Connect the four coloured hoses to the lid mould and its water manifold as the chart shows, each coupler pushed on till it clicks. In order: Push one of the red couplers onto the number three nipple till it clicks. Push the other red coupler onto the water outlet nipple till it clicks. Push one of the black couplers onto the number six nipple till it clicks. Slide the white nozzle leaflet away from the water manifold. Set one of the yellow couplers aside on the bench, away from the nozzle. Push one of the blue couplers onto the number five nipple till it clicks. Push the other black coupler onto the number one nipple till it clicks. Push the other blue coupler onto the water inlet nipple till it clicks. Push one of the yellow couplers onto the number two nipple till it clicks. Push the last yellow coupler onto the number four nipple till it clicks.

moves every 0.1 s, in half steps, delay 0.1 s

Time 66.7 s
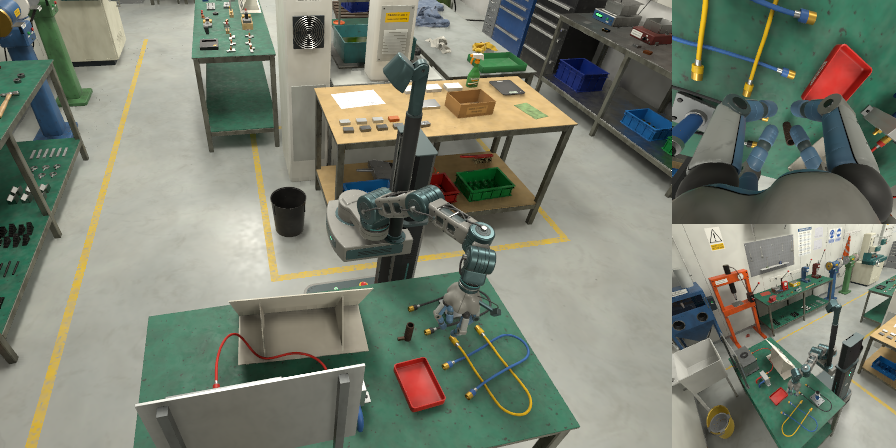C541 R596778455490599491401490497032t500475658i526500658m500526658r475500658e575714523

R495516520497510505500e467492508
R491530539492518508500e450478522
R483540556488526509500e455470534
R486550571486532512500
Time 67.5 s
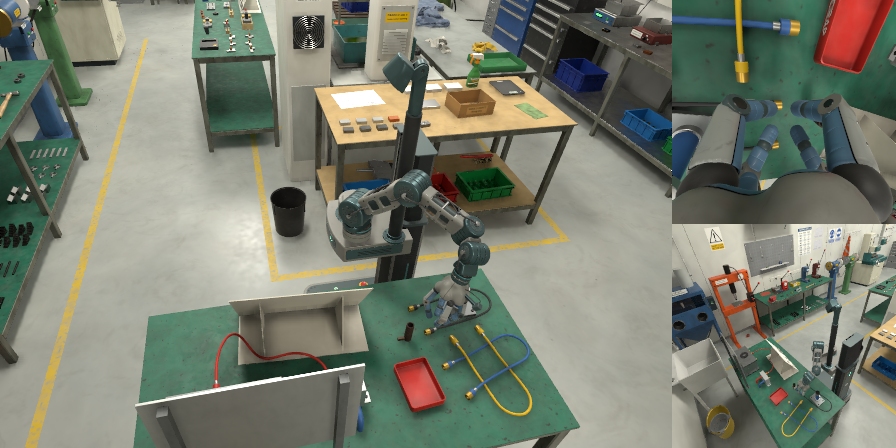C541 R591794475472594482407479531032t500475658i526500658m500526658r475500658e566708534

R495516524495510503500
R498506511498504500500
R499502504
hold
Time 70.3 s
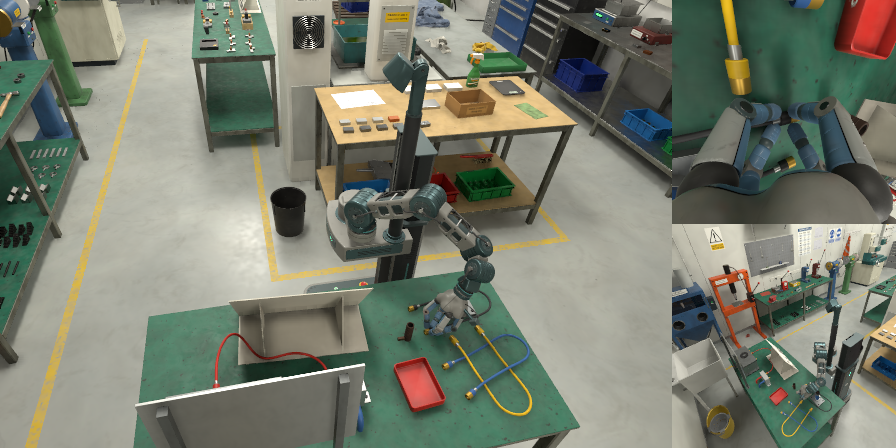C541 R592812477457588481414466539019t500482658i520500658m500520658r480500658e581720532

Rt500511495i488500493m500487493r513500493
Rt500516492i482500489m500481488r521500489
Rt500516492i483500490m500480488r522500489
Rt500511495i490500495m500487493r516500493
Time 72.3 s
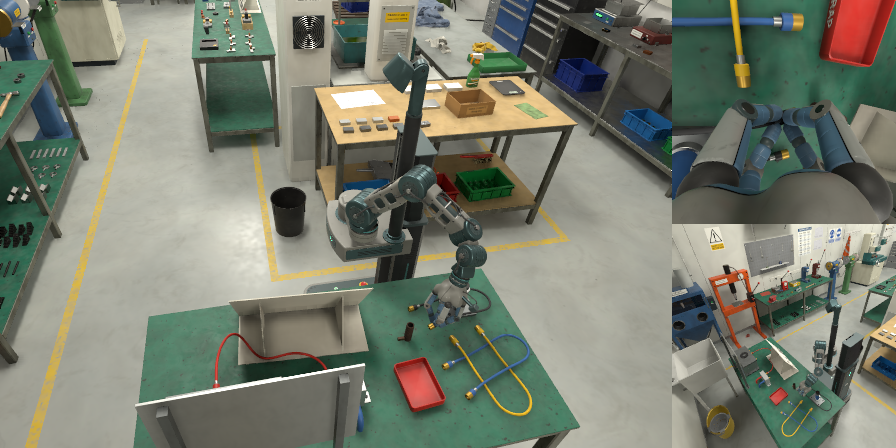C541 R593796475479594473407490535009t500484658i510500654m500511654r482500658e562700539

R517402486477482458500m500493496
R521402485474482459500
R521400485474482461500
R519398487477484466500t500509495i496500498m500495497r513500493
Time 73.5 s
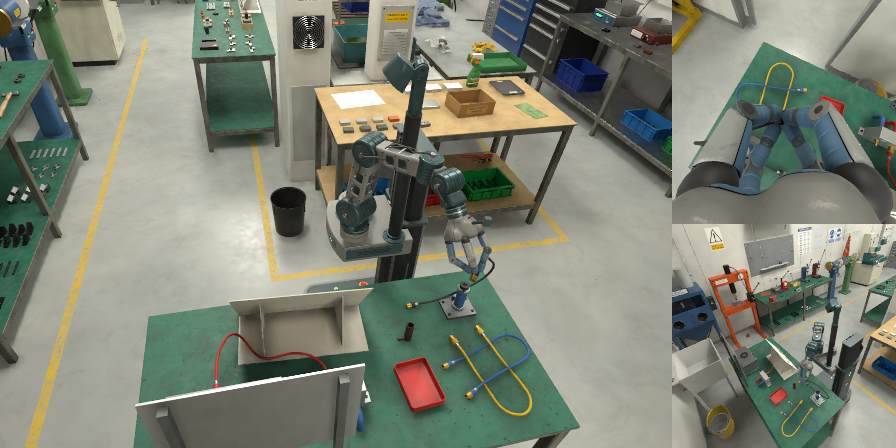C541 R606729472535577446408540498008t500484658i510500654m500511655r481500658e533688558

R480384528482490494500i500500499m500498499r509500496
R471388532479490491500i500500499
R461388534477490489500t500506497i501500500m500499500r508500496
R458390537474490488500
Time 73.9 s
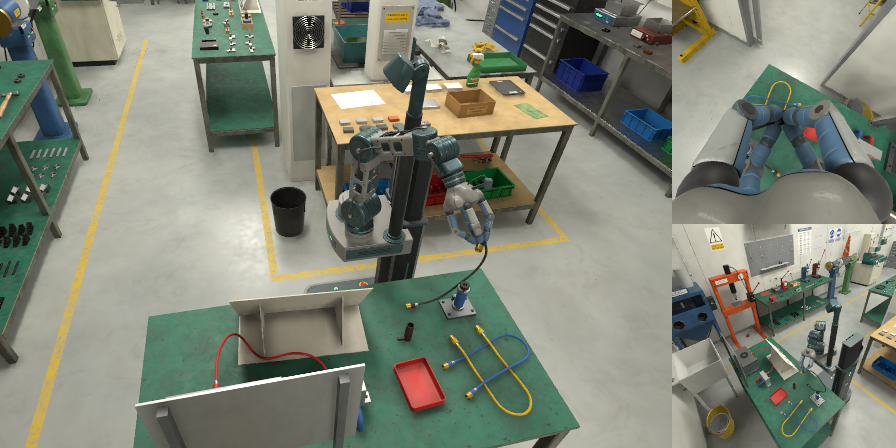C541 R603704477542568440411543486009t500484658i511500654m500512655r481500658e530687564

R458390539472490488500t500507497i499500500r509500496
R458390537472492488500m500498499
R456392538472492488500i498500499r510500496
R458392537470494487500
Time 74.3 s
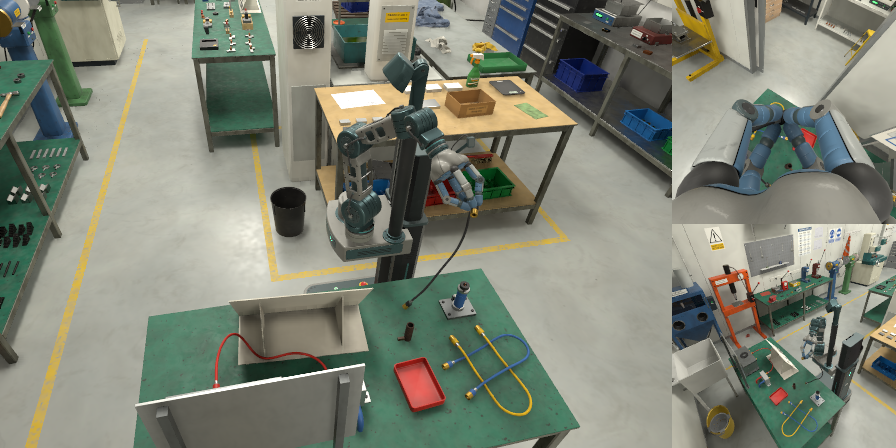C541 R594680485552551431416546471009t500484658i512500655m500512655r481500658e521688572

R456392538466496488500
R456392540464496488500t500506497i499500500m500499500r508500496
R456392540462498489500i500500501
R451394535461500491500m500500499
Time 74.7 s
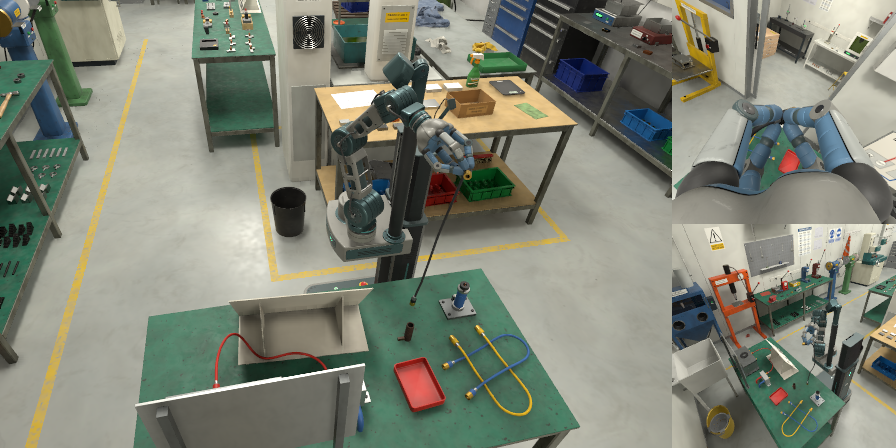C541 R585657493558529424421544456009t500484658i512500655m500512655r481500658e516691578

R447400529460504495500m500500499r507500497
R439406519461510501500i501500500m500501500
R426412508463514507500i499500499m500499500r508500496
R417420496463520515500r509500496
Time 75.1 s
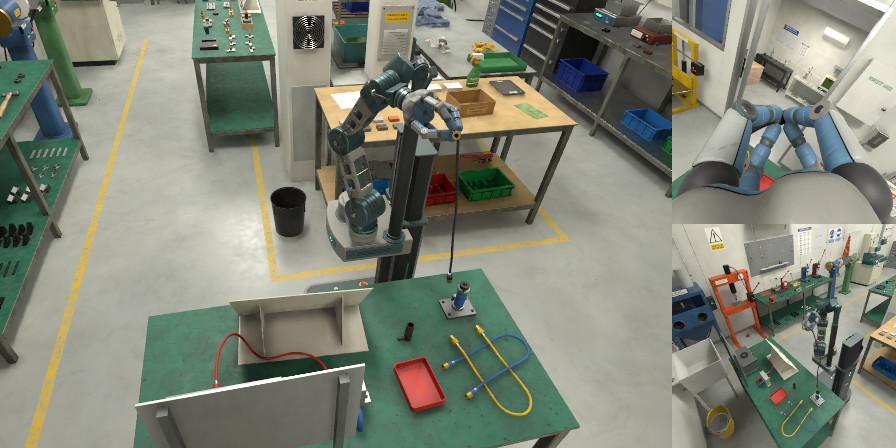C541 R574634499557504418421532447009t500484658i513500656m500512655r481500658e515693583

R406426486464526519500t500507497i497500498m500497499
R403432480464528521500r510500496
R402434479464528523500
R398440478467530525500
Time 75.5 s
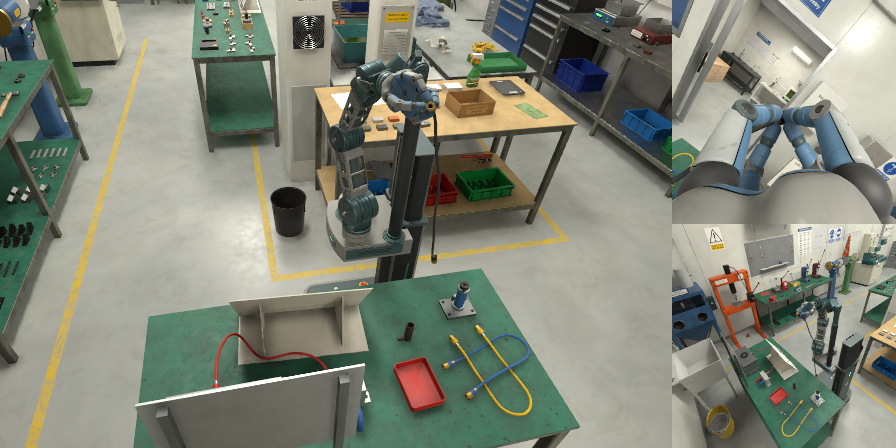C541 R554618497542488410410507457009t500484658i512500655m500512655r481500658e514691583

R400448479471530526500
R403460480478532528500
R400474479485532530500
R402486479492532533500i499500500m500499500r509500496
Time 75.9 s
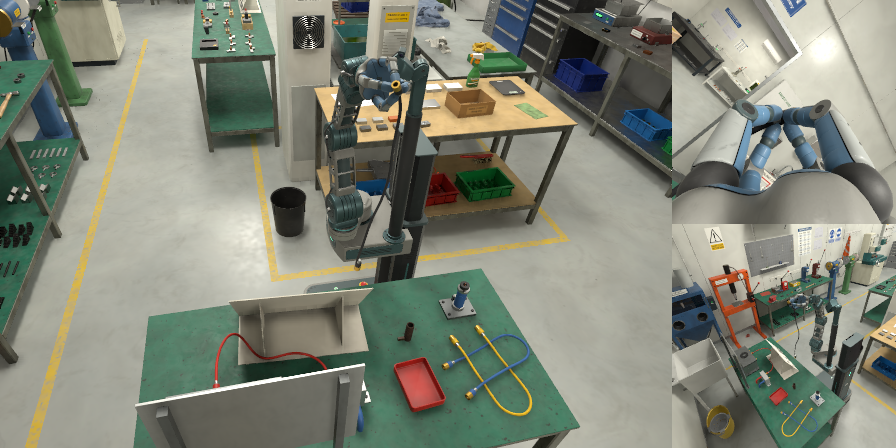C541 R532607492526476406404481478009t500484658i512500655m500512655r481500658e508689580

R403494480496534534500
R403498480498534533500
R405500480498534533500t500506497r508500496
R402500479496534534500i500500499
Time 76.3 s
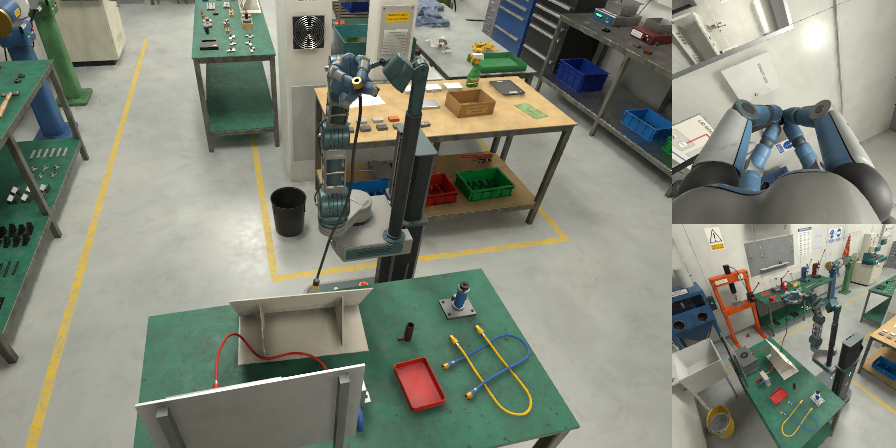C541 R511605488509477403410457502009t500484658i512500655m500512655r481500658e503687577

R404498478496534534500t500506498i501500500m500500499r507500497
R410500479497534532500
R422500482496528528500t500507497i498500499m500498499r509500496
R437500488497522521500
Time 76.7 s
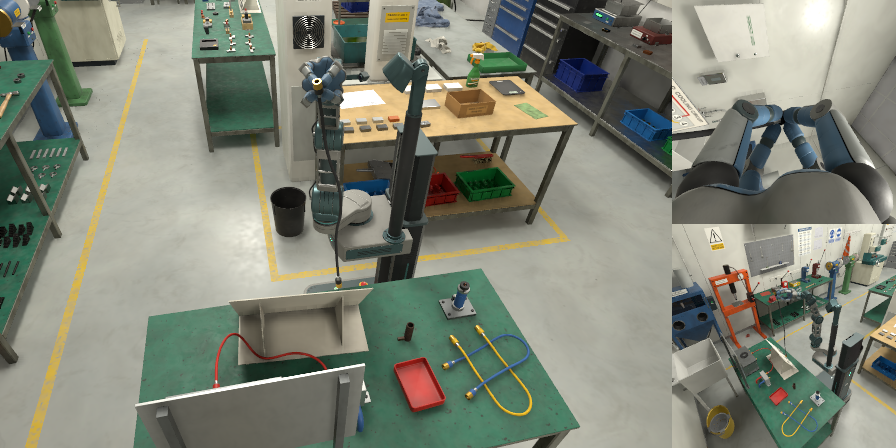C541 R491605483491475404427436524009t500484658i513500655m500512655r481500658e500687576

R455498494497516513500t500506497i499500500m500499500r508500496
R476498495498510509500
Rr507500497
R496500501t500505498
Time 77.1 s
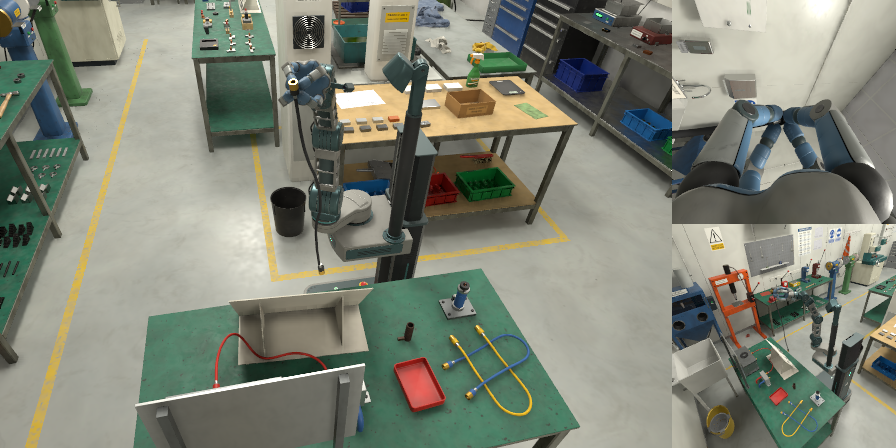C541 R481605481482471406438429533009t500484658i513500655m500512655r481500658e499687576

Ri501500500
Rm500500501
hold
Rm500501500
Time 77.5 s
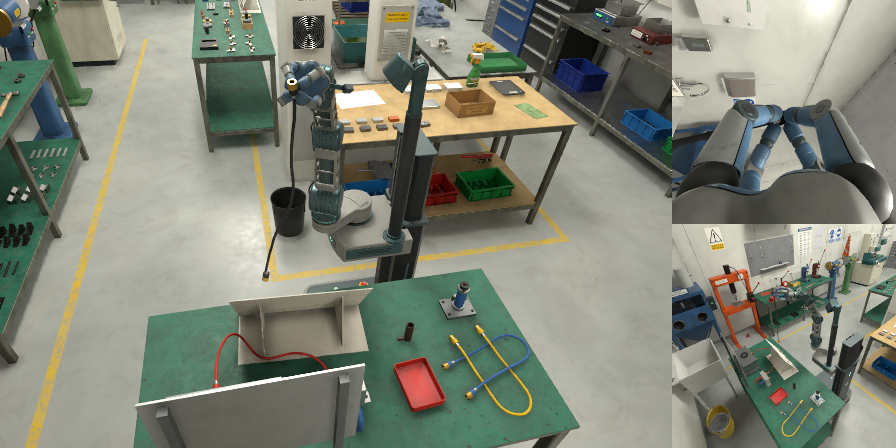C541 R480605481482471406439428534009t500484658i513500655m500512655r481500658e499687576

Rm500501500r507500497
Rt500504498i500500501r506500498
hold
Rt500505498r507500497
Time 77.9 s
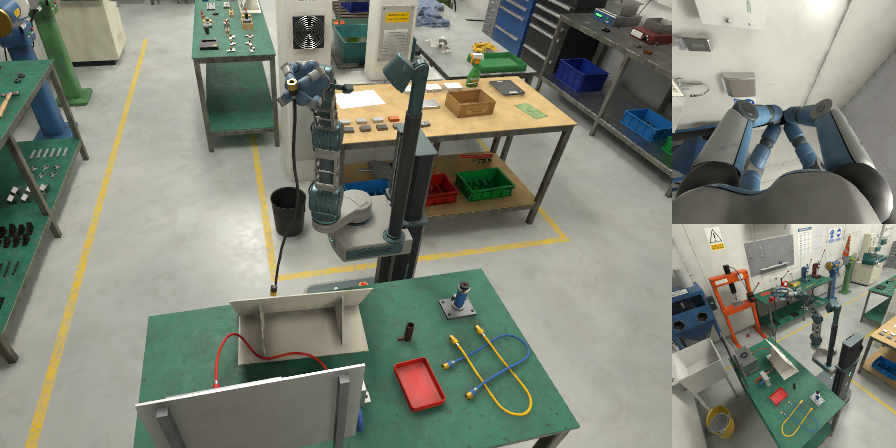C541 R480605481482471406439429534010t500484658i514500656m500513656r480500658e499687576

hold
Rr506500497
Rt500504498i501500500m500501501r506500498
Rm500502501r505500498
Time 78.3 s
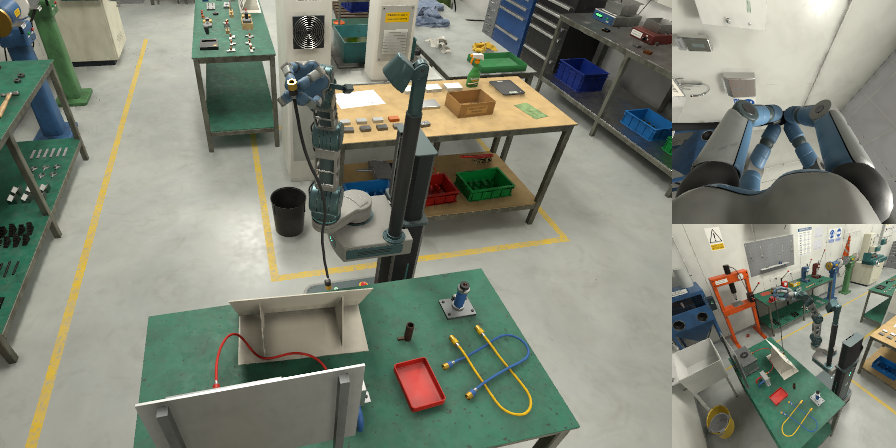C541 R480605481482471406439429534010t500484658i514500656m500513656r481500658e499687576

hold
Ri501500500r505500498
hold
Rm500499500r506500498
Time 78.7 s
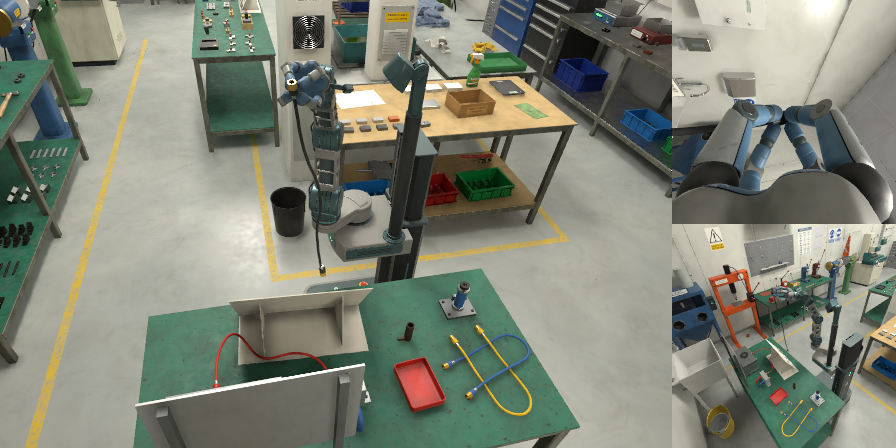C541 R480605481482471406439429534012t500484658i515500656m500514656r480500659e499687576

Rt500505498i499500499r507500497
Ri498500499m500498499
hold
Ri499500500m500499499
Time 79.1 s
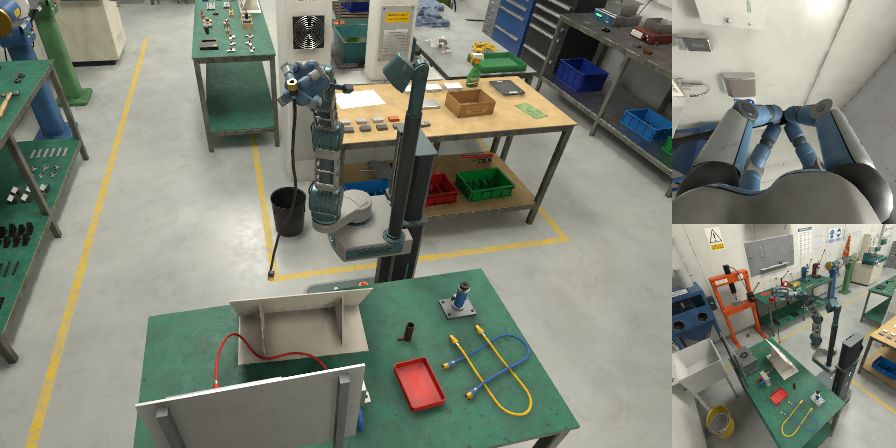C541 R480605481482471406439429534011t500484658i514500656m500514656r480500659e499687576

hold
Ri501500500
hold
hold
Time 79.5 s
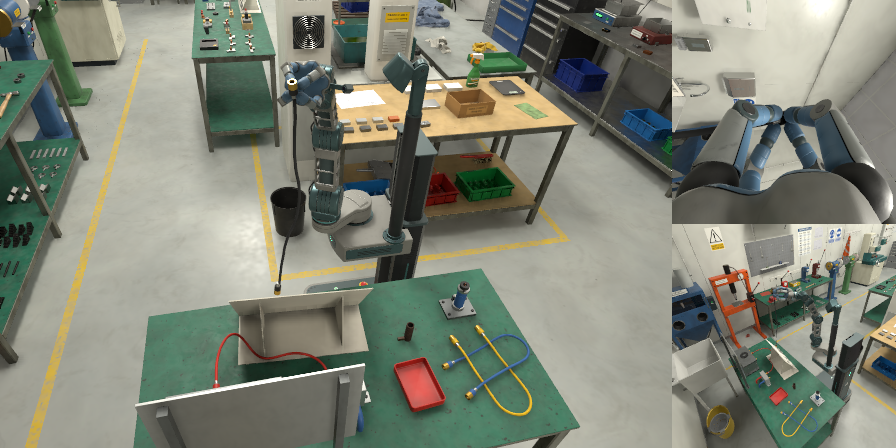C541 R480605481482471406439429534011t500484658i514500656m500513656r480500658e499687576

hold
Ri499500500m500499500r508500497
Rt500506498i498500500m500498500
Rm500498499
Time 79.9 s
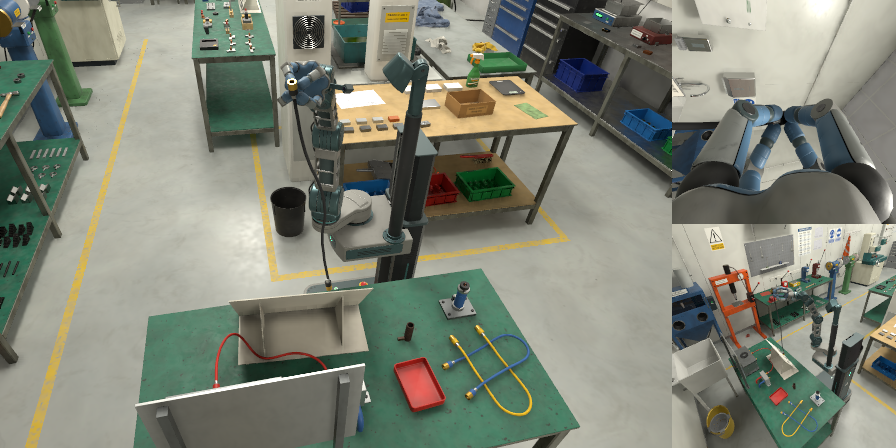C541 R480605481482471406439429534011t500484658i514500656m500514656r480500658e499687576

hold
Rt500505498m500499500r507500497
Ri501500501m500500501
Rm500501501r506500498
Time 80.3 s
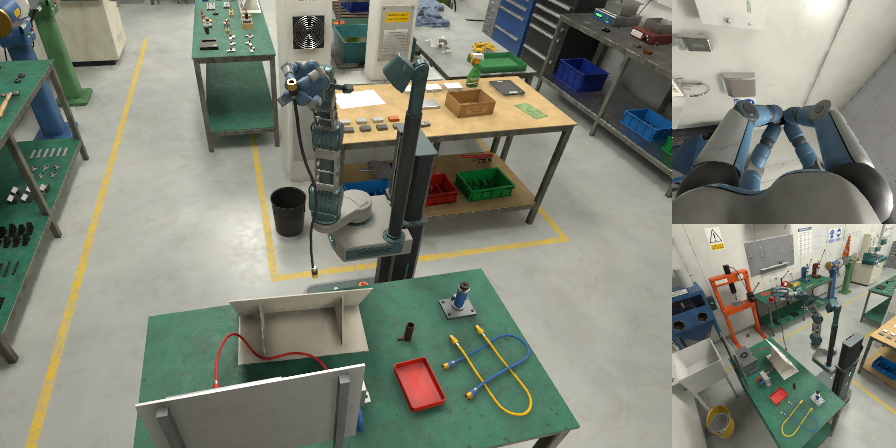C541 R480605481482471406439429534010t500484659i513500656m500513656r480500659e499687576

hold
Rt500504498i501500500
hold
Ri501500500m500501500r505500498
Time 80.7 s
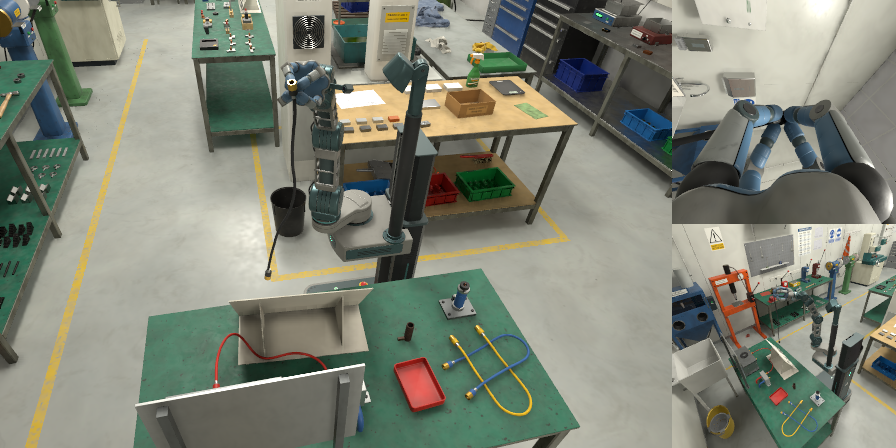C541 R480605481482471406439429534010t500484659i514500657m500513656r480500659e499687576

hold
hold
hold
hold
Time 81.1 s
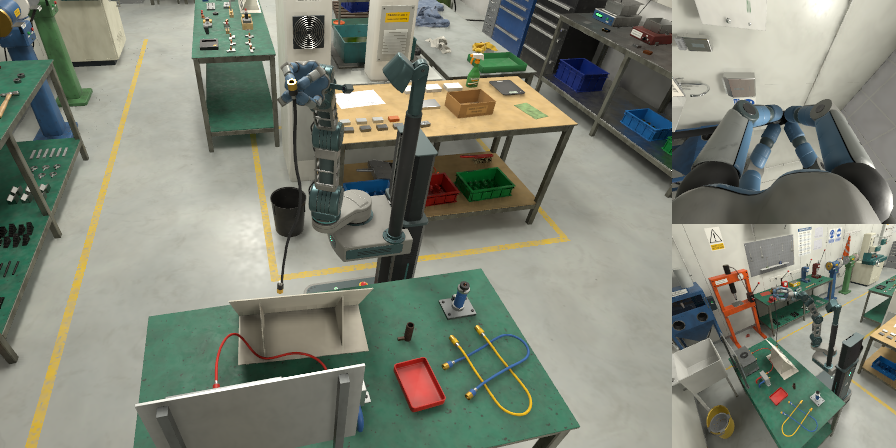C541 R480605481482471406439429534011t500484659i515500657m500514656r480500659e499687576

Rm500501501
hold
hold
hold
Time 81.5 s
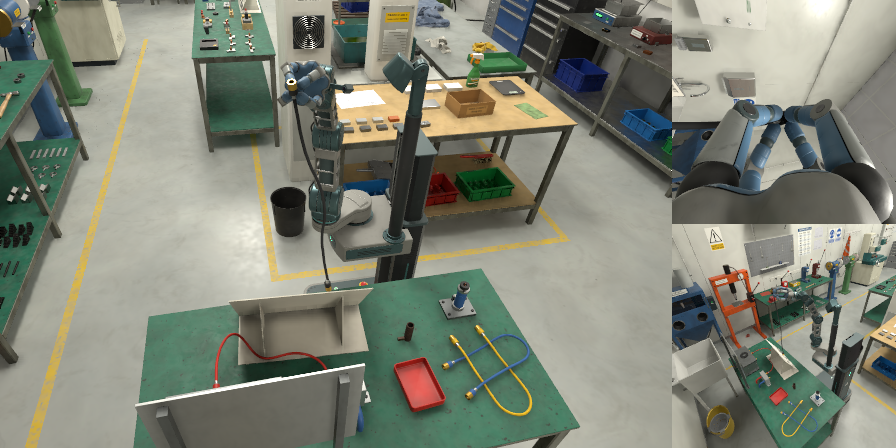C541 R480605481482471406439429534012t500484659i515500657m500515657r480500659e499687576

hold
hold
hold
hold
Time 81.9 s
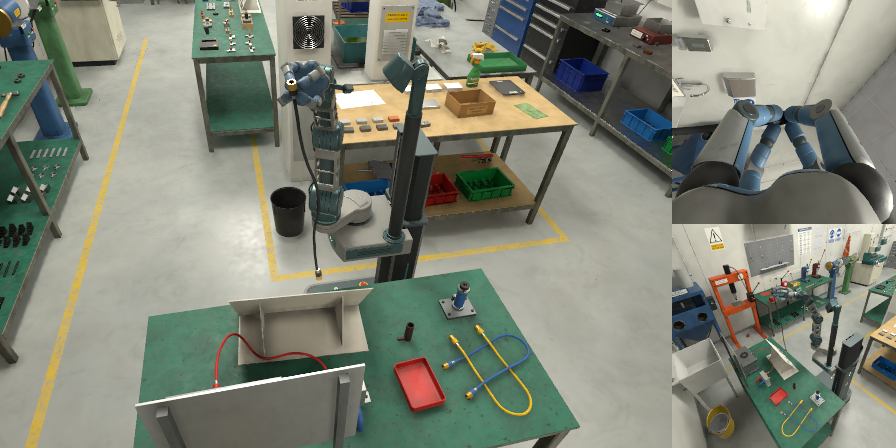C541 R480605481482471406439429534012t500484659i515500657m500515657r480500659e499687576

hold
hold
hold
hold
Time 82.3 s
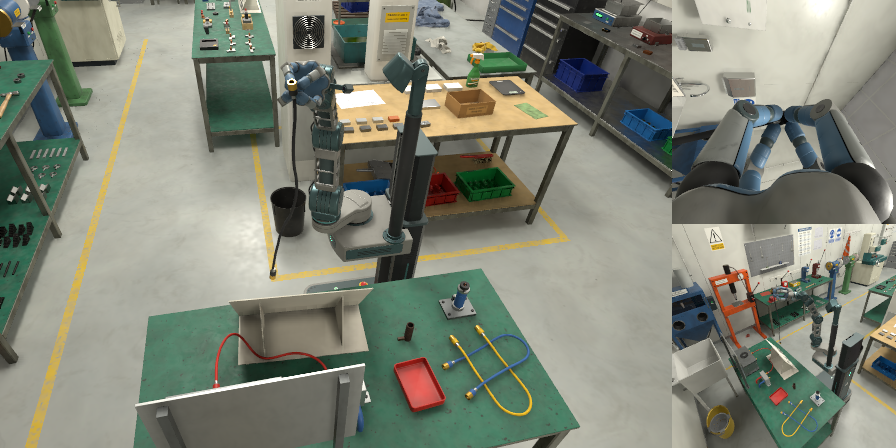C541 R480605481482471406439429534012t500484659i515500657m500515657r480500659e499687576

hold
hold
hold
hold
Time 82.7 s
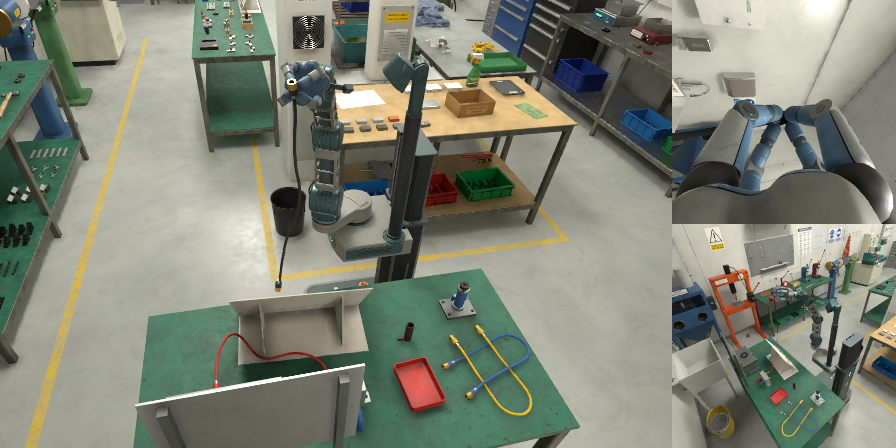C541 R480605481482471406439429534012t500484659i515500657m500515657r480500659e499687576

hold
hold
hold
B502500500
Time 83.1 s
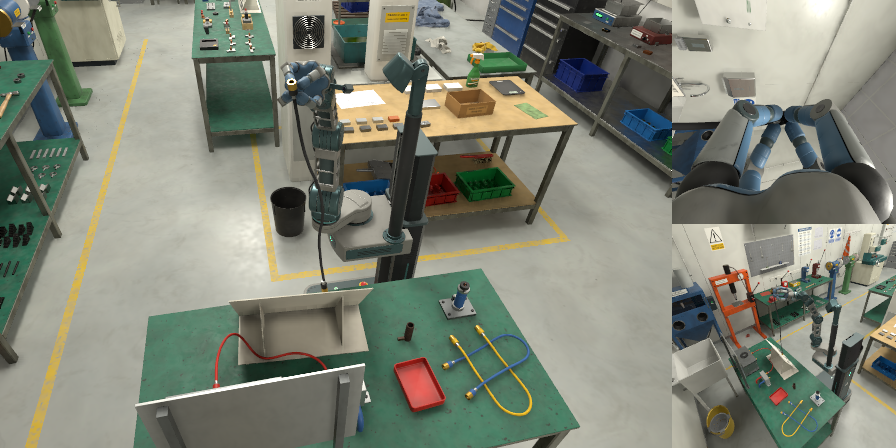C541 R480605481482471406439429534012t500484659i515500657m500515657r480500659e499687576

B509500500
B519500500
B529500500
B538500500
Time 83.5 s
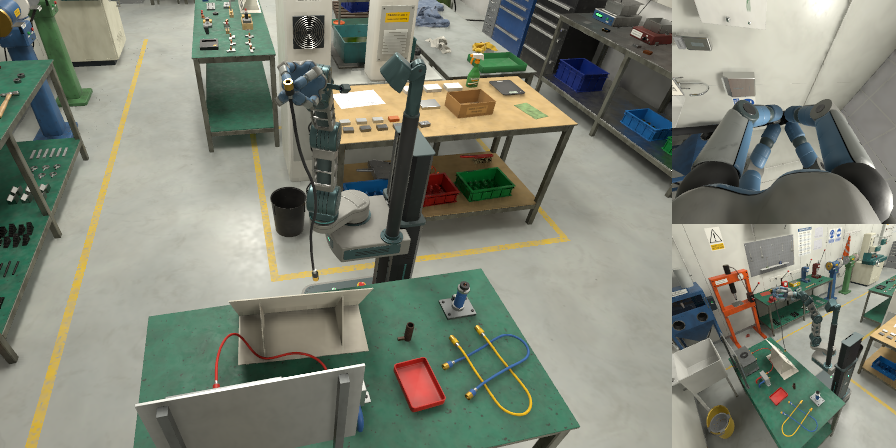C541 R477605481482471406439428534012t500484659i515500657m500515657r480500659e495687575

B545500501
B552500501
B559500501
B563500501
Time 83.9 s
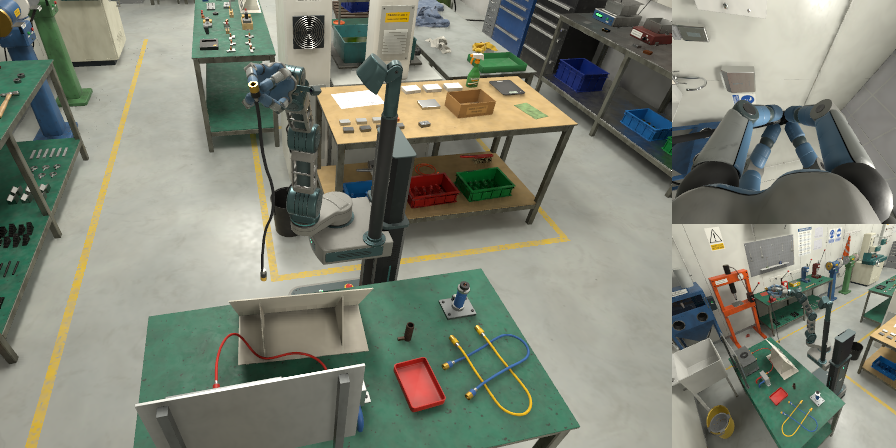C541 R458605476482471406439428533012t500484659i515500657m500515657r480500659e476687571

B565500501
B567500501
B567500501
B565500501
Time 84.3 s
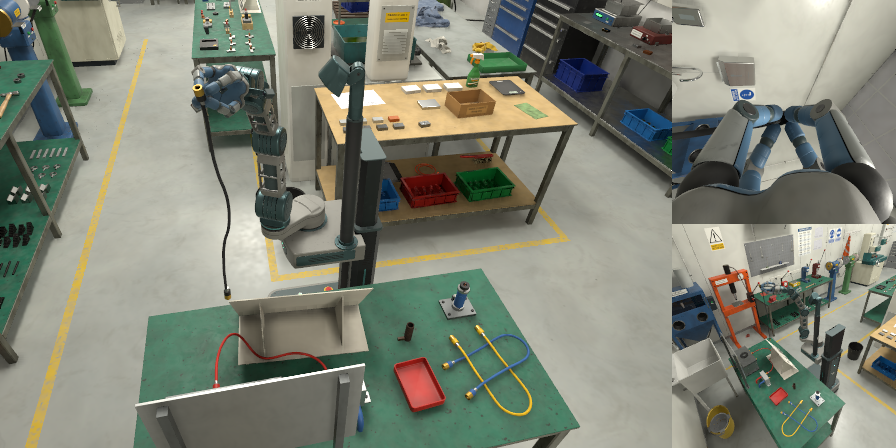C541 R430605470483471406439428533012t500484659i515500657m500515657r480500659e448687565

B562500500
B557500500
B550500501
B543500501
